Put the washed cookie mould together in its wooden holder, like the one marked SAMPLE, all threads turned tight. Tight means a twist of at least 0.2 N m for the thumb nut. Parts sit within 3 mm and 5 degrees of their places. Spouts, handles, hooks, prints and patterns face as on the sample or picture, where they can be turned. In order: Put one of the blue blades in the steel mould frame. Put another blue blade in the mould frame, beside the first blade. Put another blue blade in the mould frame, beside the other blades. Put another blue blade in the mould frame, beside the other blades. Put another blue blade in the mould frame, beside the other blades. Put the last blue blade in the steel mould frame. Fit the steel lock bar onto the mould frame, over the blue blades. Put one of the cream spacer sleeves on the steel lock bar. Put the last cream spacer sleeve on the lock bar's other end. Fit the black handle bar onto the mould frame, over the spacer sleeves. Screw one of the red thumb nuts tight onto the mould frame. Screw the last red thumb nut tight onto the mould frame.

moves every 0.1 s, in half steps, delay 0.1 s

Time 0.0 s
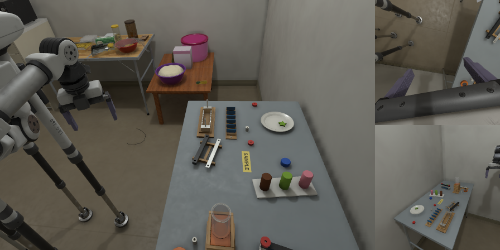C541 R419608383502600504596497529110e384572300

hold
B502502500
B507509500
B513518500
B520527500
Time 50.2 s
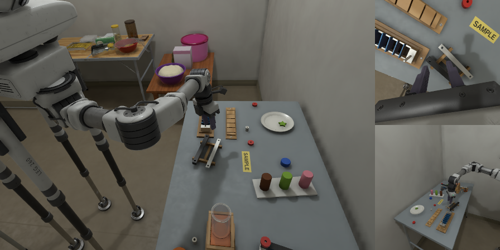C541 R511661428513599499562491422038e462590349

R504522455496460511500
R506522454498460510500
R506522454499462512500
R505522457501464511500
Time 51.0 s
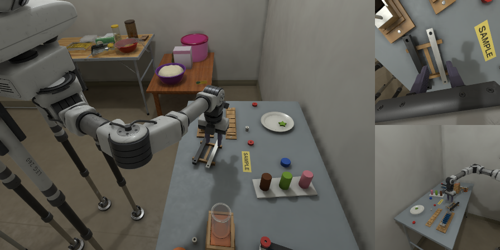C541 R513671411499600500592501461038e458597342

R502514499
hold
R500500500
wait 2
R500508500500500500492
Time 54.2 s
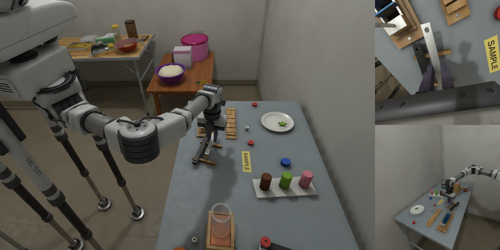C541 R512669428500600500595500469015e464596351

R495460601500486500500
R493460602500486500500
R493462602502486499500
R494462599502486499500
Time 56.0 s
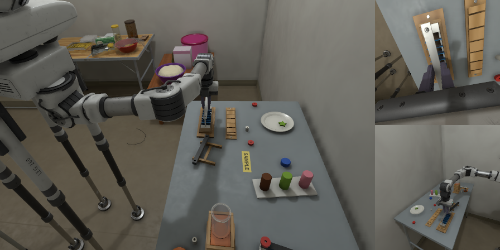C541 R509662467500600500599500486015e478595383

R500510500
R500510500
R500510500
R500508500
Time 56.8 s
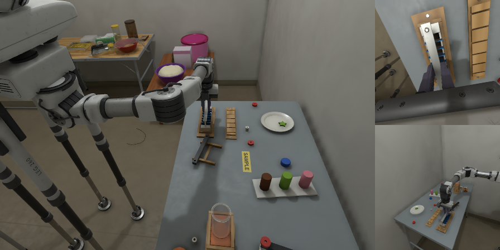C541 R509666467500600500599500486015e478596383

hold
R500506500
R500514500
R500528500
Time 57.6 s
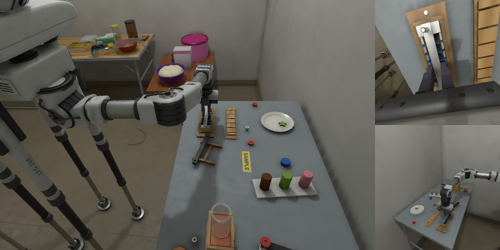C541 R509674467500600500599500486015e478600384

R500510500500500500510
hold
hold
hold
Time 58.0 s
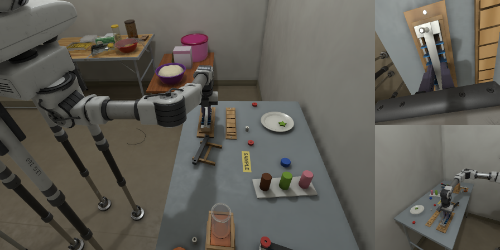C541 R509675467500600500599500486023e478601384

R500504500
hold
hold
hold
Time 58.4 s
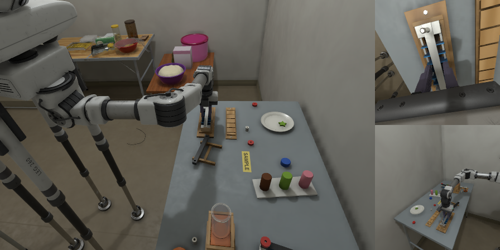C541 R509675467500600500599500486025e478601384

R500494500
R502482499
R504460498500502500500
R509446496502506499512
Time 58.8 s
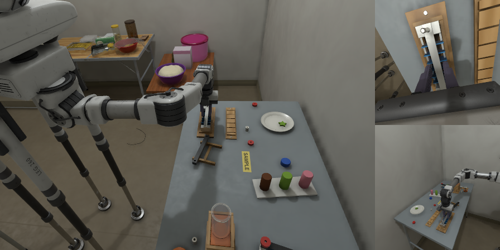C541 R509672467500600500599500486025e478599383

R528454488504516494500
R546476479504528491500e495494480
R559492475506536490500
R561502474508538489500
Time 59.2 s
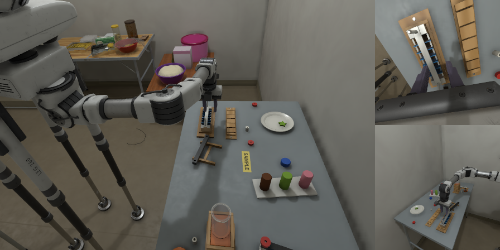C541 R519665463506600503594495466037e477597380

R561504474510536488500
R561506474510536488500
R561506474510536488500
R560506472510538488500
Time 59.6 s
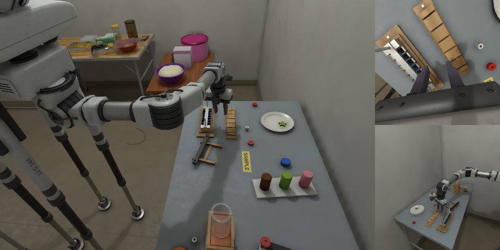C541 R531666458515599507582492443037e476598377

R561504474513538489500
R561504474513536491500
R561506474513536491500
R561504474513536491500
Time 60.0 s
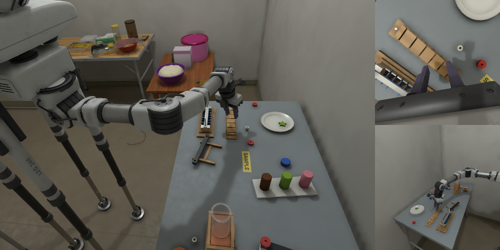C541 R543667452524596511564493423037e476600374

R561504474513534491500
R556506474514532493500
R547512478514528493500
R537518484511522495500
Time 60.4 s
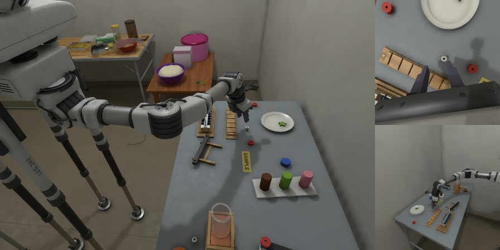C541 R554669447531594515546499411037e475603373

R522522491505514497500
R510522497
R503514501
hold
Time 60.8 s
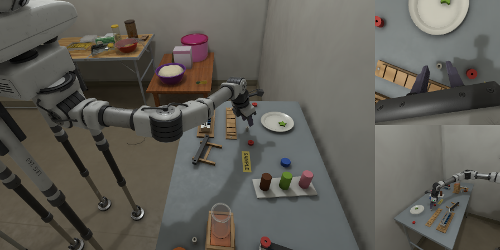C541 R556672447532594515542500409037e476606373

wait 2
R497506499502500499492
R497512499
R496524497
R498530496
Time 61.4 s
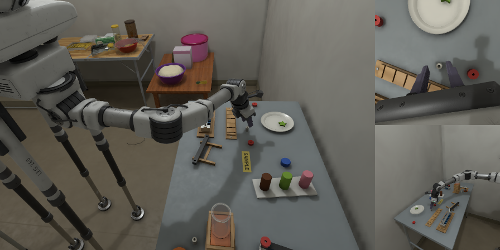C541 R556675447532593516542501409029e475607373

R498536496
R499532498
R500526500
R500518500
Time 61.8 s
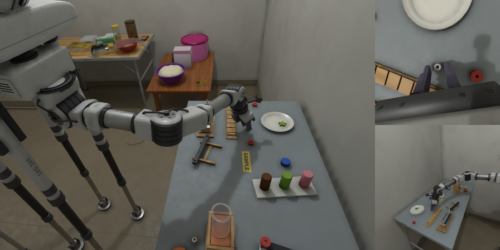C541 R556681446532593516542501409029e475610373

hold
hold
hold
R500500500499500498471
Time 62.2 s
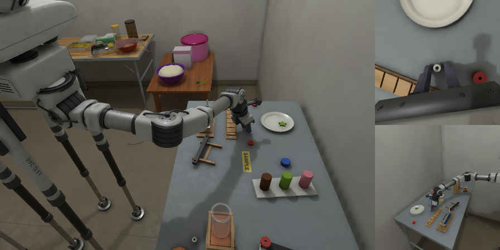C541 R556682446532593516542501409029e475611373

hold
hold
hold
hold
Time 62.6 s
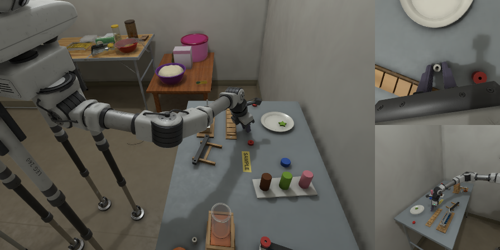C541 R556682446533593515542500409013e475611373

hold
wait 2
R500492500
R498482501
R492466506500498500500
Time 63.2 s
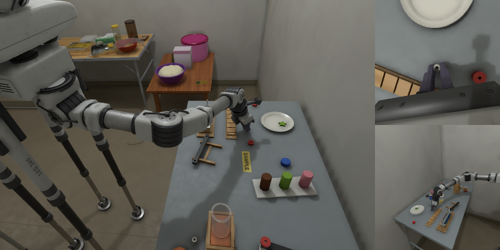C541 R555680446533593516542500409013e475610373

R481458516
R462456535498496501500
R442460554500494500500
R429464565501492502500
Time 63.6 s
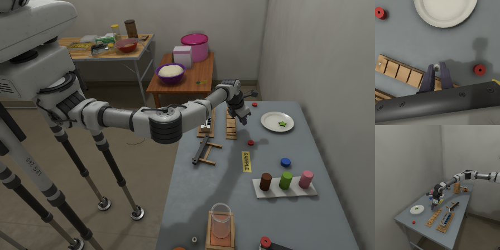C541 R548673453533593516545500411013e475605372

R427464568501490502500
R425464569500490500500
R423464570500492500500
R423464570500492500500
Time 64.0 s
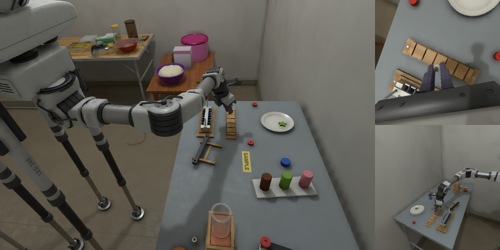C541 R533665466532593518550500413013e476599375

R425464569499492503500
R427466568500492500500
R431468564500492500500
R442478554500492500500
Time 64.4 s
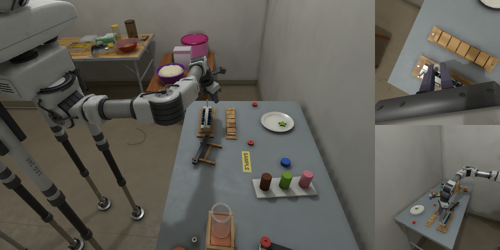C541 R518658480531593520555500416013e477594381

R455492540
R473508522
R489514510500498500500
R499512503
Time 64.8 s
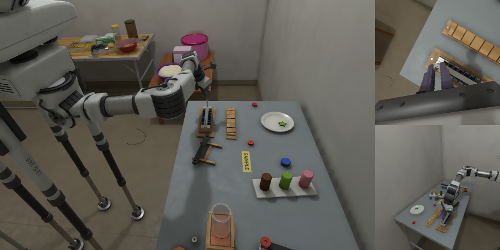C541 R512659486530593520557500418013e478594385

R500506500
hold
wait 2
R500502500
R500506500
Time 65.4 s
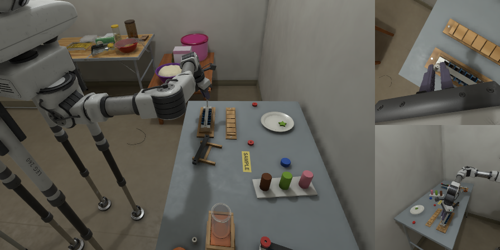C541 R512659486530593520557500418013e478595385

R500510500
R500512500
R500512500
R500512500
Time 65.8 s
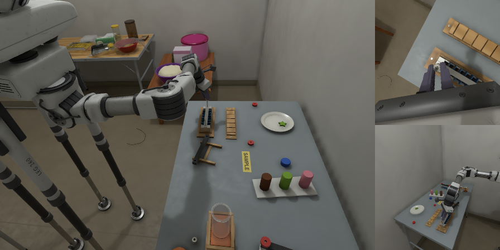C541 R512661486529593520557500418013e478596386

R500512500
R500510500
R500508500
hold
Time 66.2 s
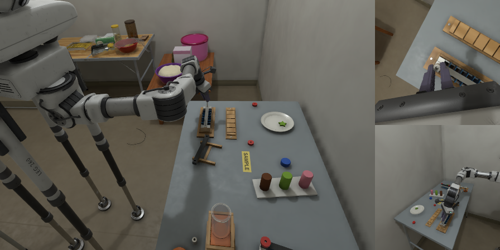C541 R512664486530593520557500418013e478597386

hold
hold
R500506500
R500514500
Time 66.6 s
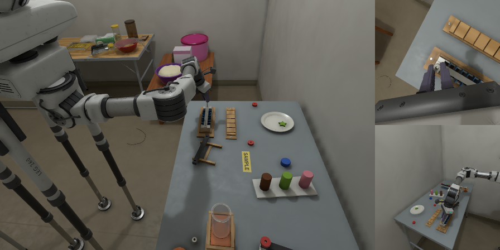C541 R512664486530593520557500418013e478597386

R500526500
R500532500
R498530501
R498524501
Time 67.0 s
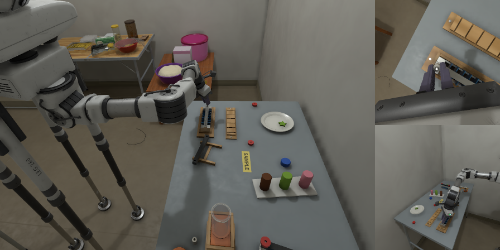C541 R512670486529593520557500418013e479600386

R500514500
R500508500500500500511
R500504500
hold
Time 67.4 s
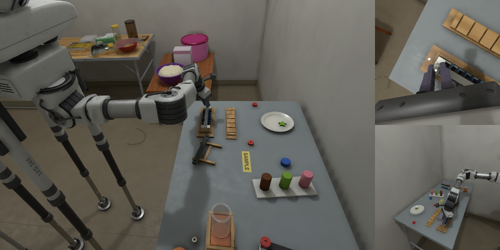C541 R512672486530593520557500418024e479601386

hold
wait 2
R500490500
R499480498500500500513
R498466487499496498500
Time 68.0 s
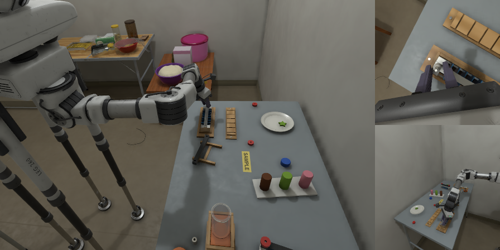C541 R511671486529593520557500418024e479600386

R496460470496490497500
R495470442491480496500
R490488418487470496500
R486498402484466495500
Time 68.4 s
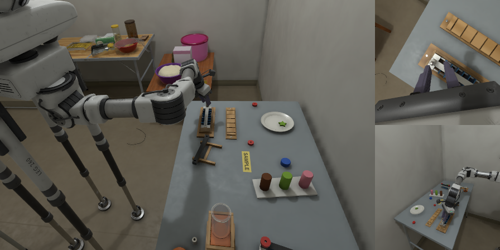C541 R511665478530593519565495424037e476595377

R485502398482464496500
R487502399481464494500
R487502399482464496500
R486502397482464496500
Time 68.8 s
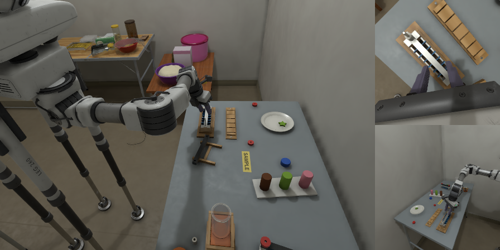C541 R508665457530594515581483444037e469590360

R486502397482464496500
R486502397482464496500
R487500399483464497500
R486500400483462497500
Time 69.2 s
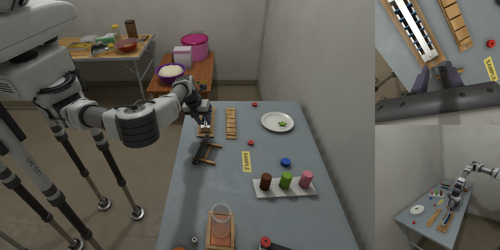C541 R505665436530595511591475468037e458586346

R485502398483462497500
R486502397483464497500
R488502396483464497500
R487500399483464497500
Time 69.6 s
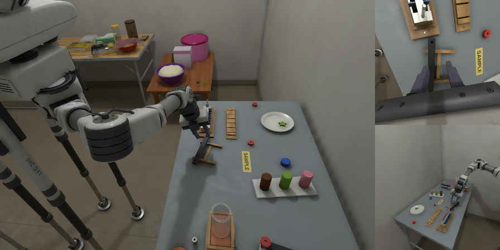C541 R503666416530595507595471496037e444581334

R487502399483462497500
R486502400481462498500
R487502399482464500500
R486500397482464500500e423514458
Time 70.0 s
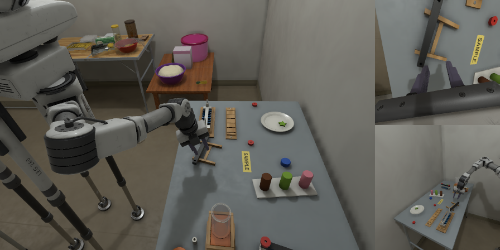C541 R500666393530595503592471527037e430577325

R486500397482464500500e424522460
R486502397482462500500
R487502399482462500500
R487502399483462502500
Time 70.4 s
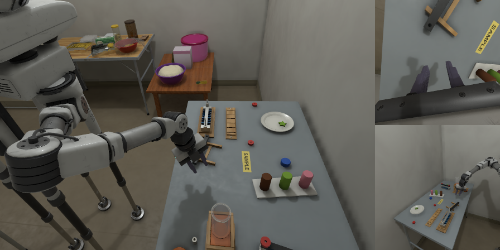C541 R497666372530595499581475553037e414579318

R487502399483464502500
R486502397483464502500
R486502397483462502500
R487502399483462502500
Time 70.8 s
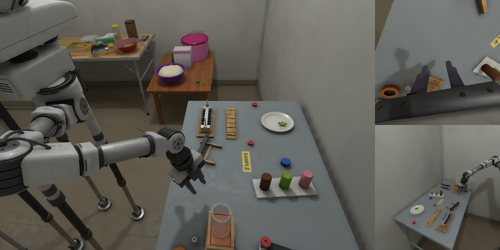C541 R495666351530595495565484574037e402578316

R486502400481464503500
R486500402481464503500
R487502403484464504500
R488510419486470503500
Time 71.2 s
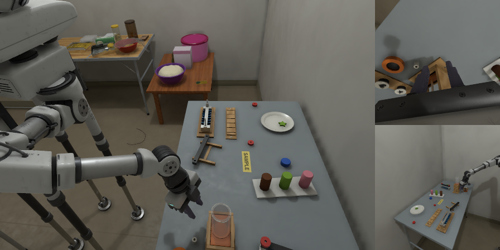C541 R492667331530595491544495590037e393577315

R491518437490478503500
R496522466494486501500
R499520485
R499514498
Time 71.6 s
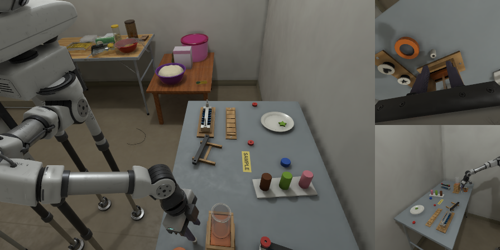C541 R491670322530595490534500594037e391580315

hold
hold
hold
R500506500500500500492
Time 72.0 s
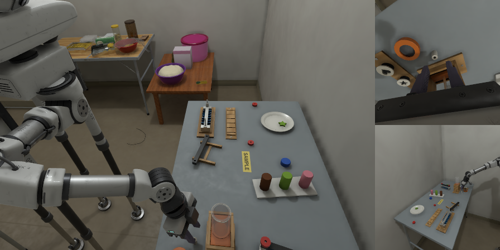C541 R491671322530595489534500594037e391580314

R499516498
R498528496
R497536495
R498540496
